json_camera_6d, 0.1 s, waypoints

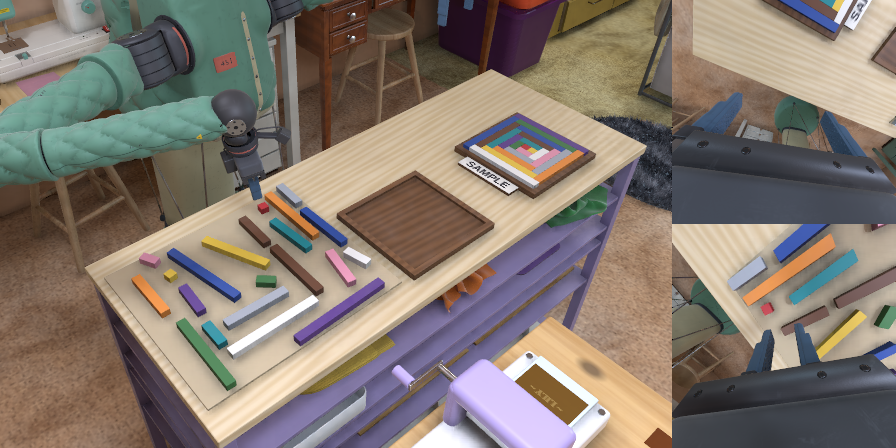R -173 -76 1374, 9 62 78, 37 71 -61, 30. L 293 -519 1598, 0 74 67, -64 52 -57, 110. Camera 983, 0 -74 -67
{"right": {"position": [-0.173, -0.076, 1.374], "rotation": [0.926, -0.338, 0.167, 0.367, 0.705, -0.607], "gripper": 0.030}, "left": {"position": [0.293, -0.519, 1.598], "rotation": [0.769, 0.430, -0.473, -0.639, 0.517, -0.569], "gripper": 0.110}}

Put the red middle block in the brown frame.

{"right": {"position": [-0.166, -0.091, 1.383], "rotation": [0.903, -0.363, 0.232, 0.426, 0.669, -0.610], "gripper": 0.030}, "left": {"position": [0.293, -0.518, 1.598], "rotation": [0.769, 0.432, -0.472, -0.639, 0.519, -0.568], "gripper": 0.110}}
